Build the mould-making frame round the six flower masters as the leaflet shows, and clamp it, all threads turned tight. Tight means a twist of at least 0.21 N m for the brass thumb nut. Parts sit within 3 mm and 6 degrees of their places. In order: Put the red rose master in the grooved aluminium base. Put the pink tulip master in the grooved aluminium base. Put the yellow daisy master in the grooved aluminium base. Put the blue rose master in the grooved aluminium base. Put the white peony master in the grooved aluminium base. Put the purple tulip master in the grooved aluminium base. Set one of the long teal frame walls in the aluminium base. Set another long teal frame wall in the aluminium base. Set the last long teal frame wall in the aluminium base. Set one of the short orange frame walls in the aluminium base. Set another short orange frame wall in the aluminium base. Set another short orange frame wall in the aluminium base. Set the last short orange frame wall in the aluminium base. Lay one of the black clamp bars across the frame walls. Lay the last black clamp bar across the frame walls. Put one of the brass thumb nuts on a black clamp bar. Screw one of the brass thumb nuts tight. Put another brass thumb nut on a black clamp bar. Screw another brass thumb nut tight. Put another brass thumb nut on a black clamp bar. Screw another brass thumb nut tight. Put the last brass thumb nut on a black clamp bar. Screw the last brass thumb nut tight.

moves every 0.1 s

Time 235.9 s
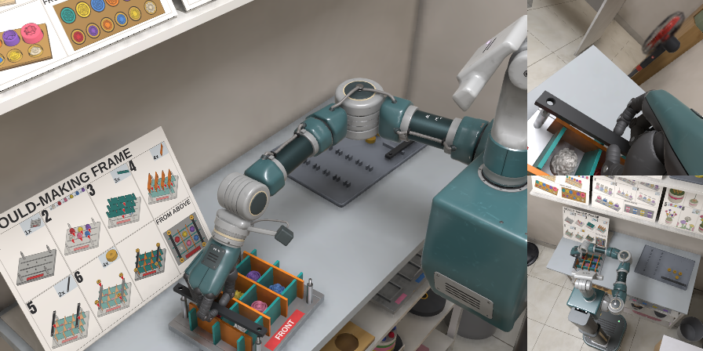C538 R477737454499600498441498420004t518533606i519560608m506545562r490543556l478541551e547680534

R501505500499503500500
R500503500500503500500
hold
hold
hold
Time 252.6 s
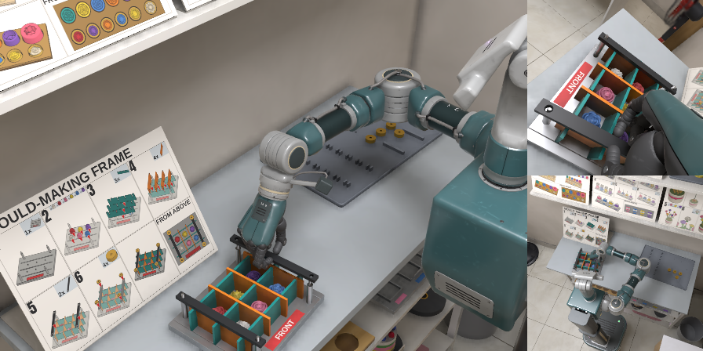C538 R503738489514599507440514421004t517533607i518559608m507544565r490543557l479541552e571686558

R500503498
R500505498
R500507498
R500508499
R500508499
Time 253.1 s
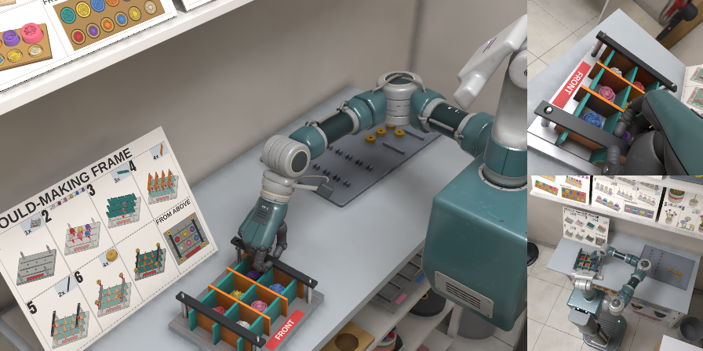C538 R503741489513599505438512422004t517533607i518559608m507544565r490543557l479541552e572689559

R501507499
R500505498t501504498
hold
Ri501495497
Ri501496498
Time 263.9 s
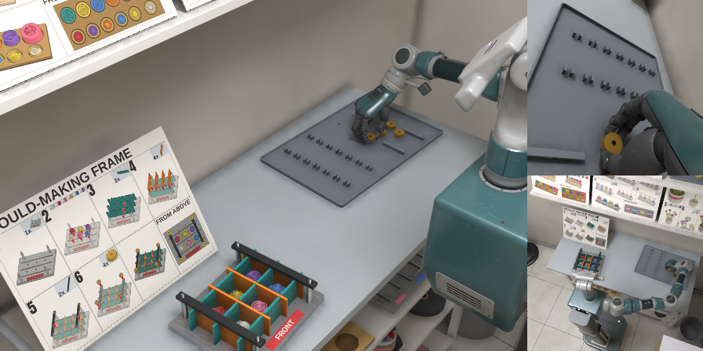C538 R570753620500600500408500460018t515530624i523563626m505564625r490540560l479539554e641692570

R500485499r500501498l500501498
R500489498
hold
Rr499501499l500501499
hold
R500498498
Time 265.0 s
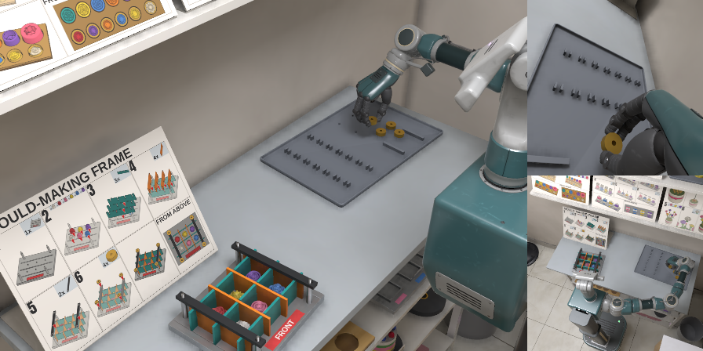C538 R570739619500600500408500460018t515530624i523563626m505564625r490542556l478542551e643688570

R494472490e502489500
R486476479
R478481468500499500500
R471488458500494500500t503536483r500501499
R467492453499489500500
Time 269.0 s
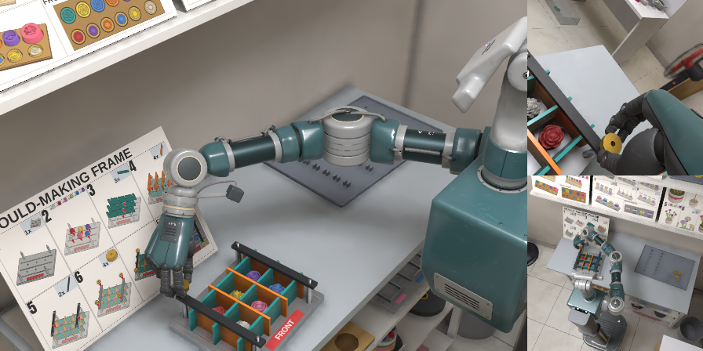C538 R460733467502600499471499404017t519529624i523563625m504561624r490543555l478542551e540685519

R502500501t500537482i498479491m501485493
hold
hold
Rt500537483
hold
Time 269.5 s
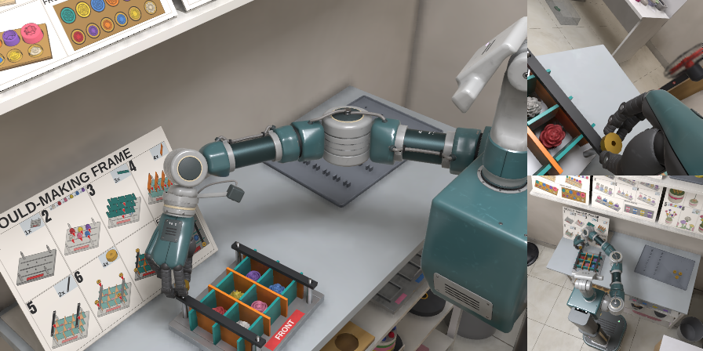C538 R461733468502600499471499404018t515530624i525562625m506563625r490543555l478542551e540685519

R502501499
R502505498
R501507498500501499500
R501507498t507536484m500481491
R501505499500500500500
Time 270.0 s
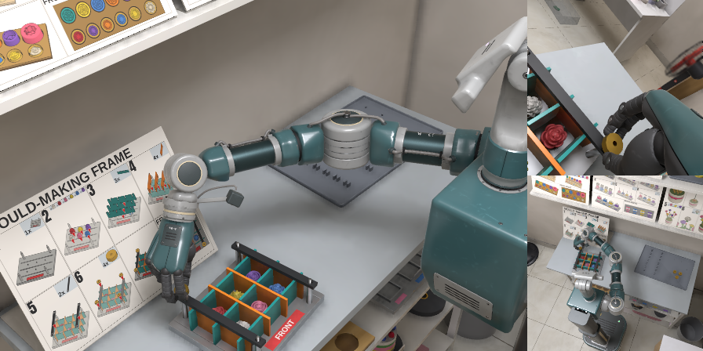C538 R461735467503600499470500404018t512530624i525561624m507564625r490543555l478542551e540687519

hold
hold
Rt508538483m498482492
hold
R501500499501508500500
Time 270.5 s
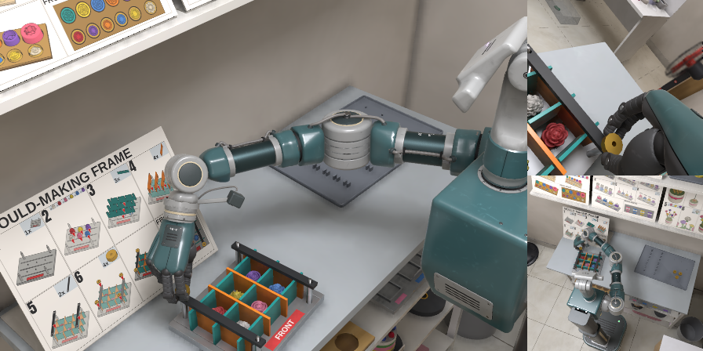C538 R461736467503600499470500405018t513529624i525561624m507564625r490543555l478542551e540687519

R501501498502522501500
R501501498502533502500
R501500498501538502500
R501501498500539501500t508538482m499482491e508483517
R501501498500539501500e504494510
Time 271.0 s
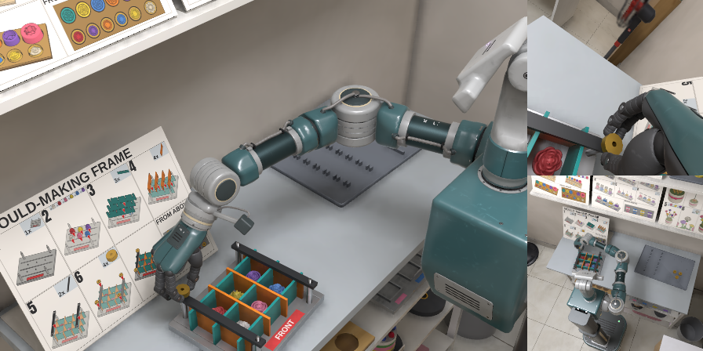C538 R461736467501600500422501438018t514529624i525561624m507564625r490543555l478542551e544681530

R501500498500540500500
R501500497500541500500
R500500497501544500500
R500500497501551500500t509538482
R500500497501554500500
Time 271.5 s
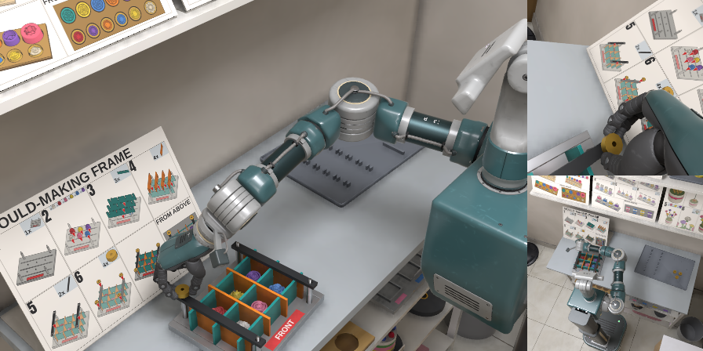C538 R460736467501600499401501513018t514529624i525561624m508564625r490543555l478542551e542674525

R500499497501548501500
R500499497501536500500t506524492i497488496m498489496
R500499498500519500500t501504499i499498499m500498499
Rt500499500i500501500m501501500e499552497
R501500498t500499500i500501500m501501500
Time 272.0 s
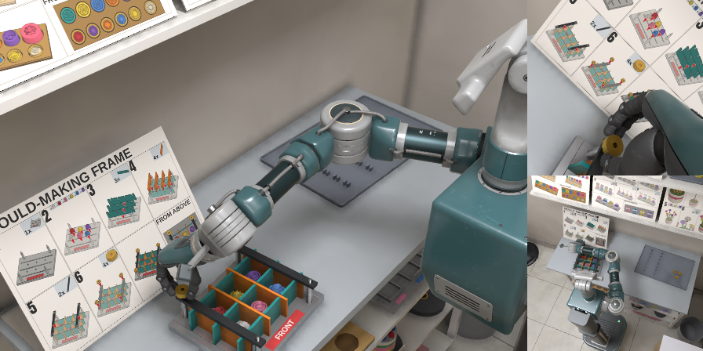C538 R460736466500600499415501552021t513528624i525561624m508567626r490543555l478542551e538680515

R502502500500501499500t501499500i500502500m500500499
Rt500498500i500503500m500501499
Rt501494499i500506500m500504499r500498502l500499502
Rt501496500m499504500r500499503l501498503
Rt501498500i499504501m498503500r500498507l501498506
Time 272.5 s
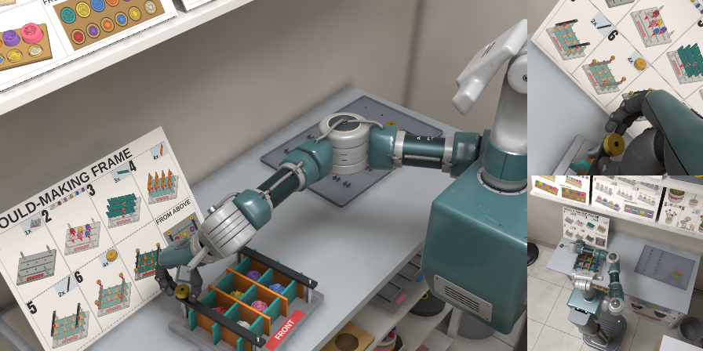C538 R460736466501600500415501553032t514523624i525568625m507572625r490541558l478540553e538687514

Rm499500501l500499504
R501499501500495500500t501497500i499505500m499502500
R502498502500482500500i500505500r500500502l500500502
R502498502500467500500r500500502
R502499502499454499500r500500502
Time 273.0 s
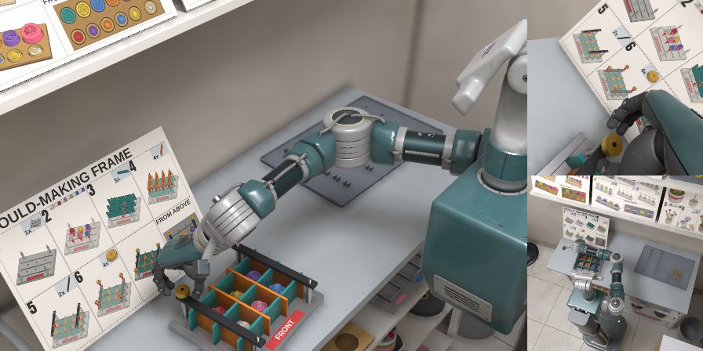C538 R460736467501600500403501523039t515520624i524574625m506574625r490540564l478539558e540687520

R502499501499448499500r500500502l501500501e515503531
R501499500499449500500e512491524
R501500500499454501500l500500501e507491515
R501500500499457500500e503500506
R500499500499458500500
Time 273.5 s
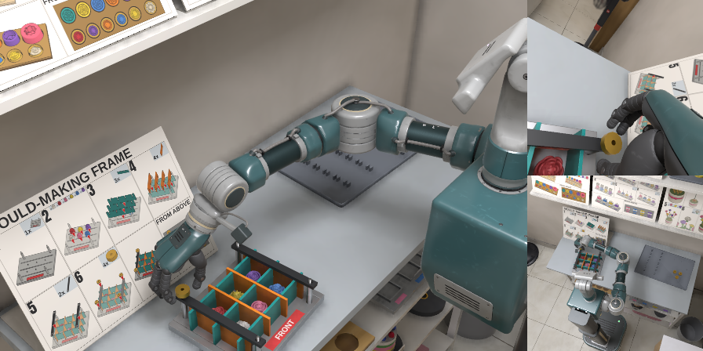C538 R461736467501600501418502443039t515520624i524574625m506574625r490540566l478539559e545686531

R500498499499458500500
R501500499499459500500t500501500e491513480
R501500499499461500500t500508499i499496499m500496499r500500499l501500499e488502474
R501500499499470500500t500502500i500498500m500498500r500500501l501500500e488495475
Rt500506500i500497500m500497500r499500500
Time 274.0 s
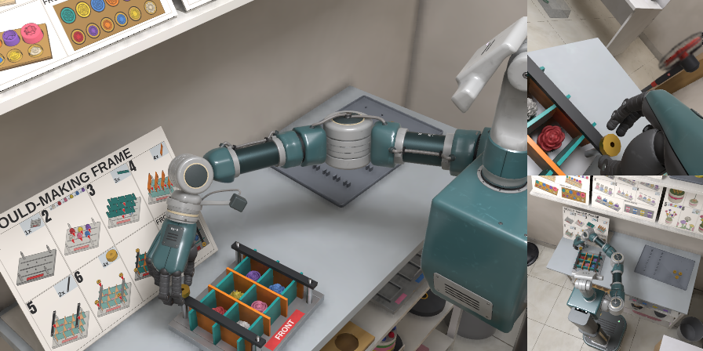C538 R460736467501600499467500406032t515524624i524572625m506571625r490540566l479539559e541689521

R501500500500496500500t501514497i499493499m500493499r500500497l500500498
R501499500t500502500i500499500m500499500r500500499l500499500
Rt499495501i500502501m500502501r500500501
Rt499492501l500500502
Rt500498500i500495500m500495500
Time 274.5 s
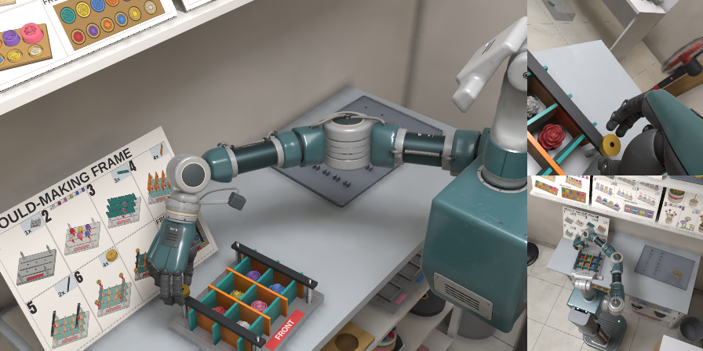C538 R460736467501600499468500405033t515522624i523571626m506571625r490540566l479539560e540689520

Rt500501500m500489500
Rt500501500i500494500m500495500
Ri500495500m500495500
Ri500495500m500500499
Rt501509498i500497498m500495498r500500499l500500499
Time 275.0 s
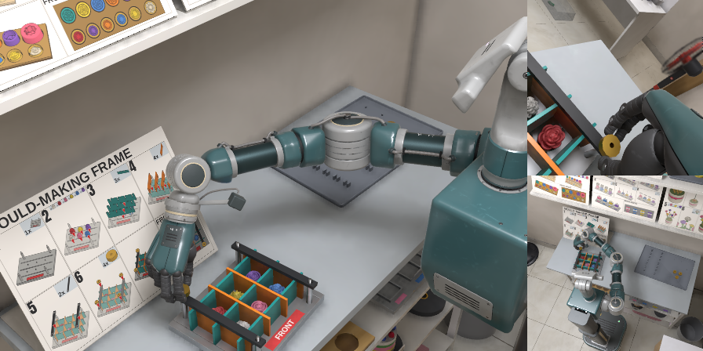C538 R460736467501600499468500405024t515524624i524562626m506563625r490540566l479539560e540689520

Rt502522494i499491497m500490496r500500497l501500497
Rt504534487i497485493m499484492
R502499500501508501500t503527490i498487495m499486493r500500497l501501497
R501499499501521501500t502524492m499487494r500500497
R501499499501533501500i498488496m500488495l500500498e509486524
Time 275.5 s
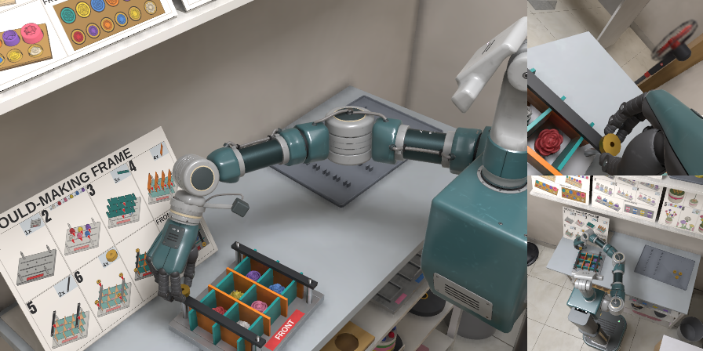C538 R460736467501600500450501413019t515527624i524562625m505561624r490540562l479540556e542688524

R501499499501538500500r500500497l500500498
R502499500500540500500l500500498e506478515
R502500499500540500500t503527490i498486495m500486493r500501497l500501498
R502500499500542501500t503531487i498484494m500484492l500501498
R502499498500543500500t504534485i497483493m499482491r500501498l500501498
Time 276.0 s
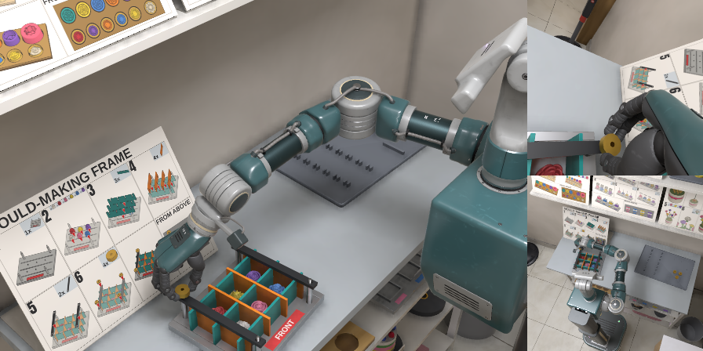C538 R460736467501600500406501467018t514528623i524562625m507562625r490541558l478541552e545676529

R502499498500547500500r500501498
R502499497501553500500t505533486l500501499
R501498498501552500500i498482493r500501499
R501498498501545500500t504531487i498483493
R502498498501530500500t502516495i499492497m501491496
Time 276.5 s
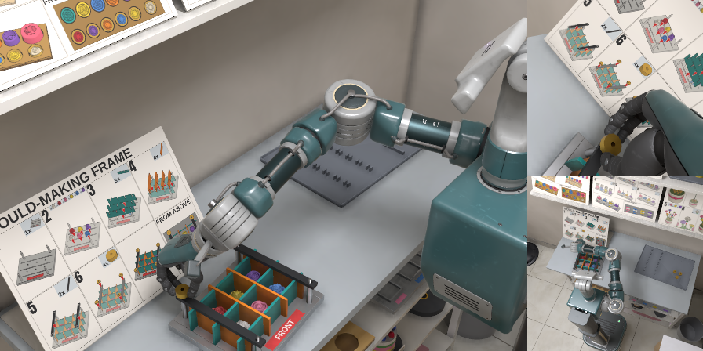C538 R460736467501600500412501547018t514529623i523562625m504562625r490542556l478542551e539670516

R502498498501514500500t500501500i499501500m500500501
Rt500499500i499501500m500501500r500499500
Rt501499500i499502500m500501499e499556505
Rt501498500i500502500m500501499e499556506
Rt501497500i500502500m500502499
